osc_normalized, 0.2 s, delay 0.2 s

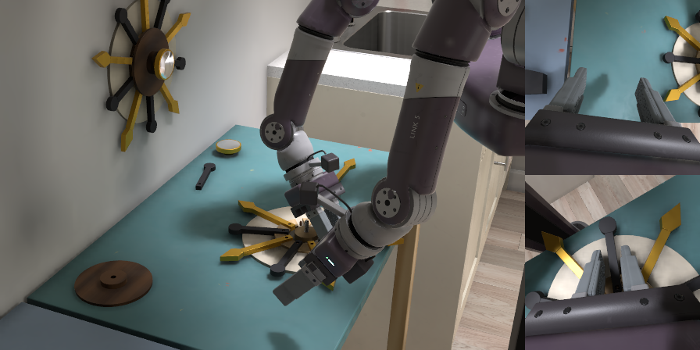R 319 81 847, -46 45 -77, 70 72 0, 26. L 409 314 927, 56 -33 -76, -50 -87 1, 70. Base. Camera 482 1223 1550, -2 -89 -45, -100 2 1

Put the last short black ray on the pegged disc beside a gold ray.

[0.055, -0.069, 0.137, -0.006, -0.014, -0.091, 0.37, 0.000, 0.000, 0.000, 0.000, 0.000, 0.000, -0.48, 0.000, 0.000, 0.000]
